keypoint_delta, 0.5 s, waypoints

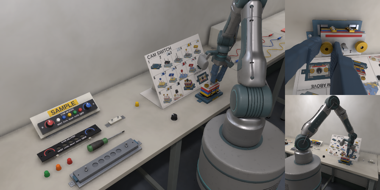R 397 863 1315, -11 99 -6, -90 -13 -42, 24. Base. Camera 956, 0 59 81, 100 0 0

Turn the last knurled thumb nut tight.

R500500495492500492511502574 B500500500
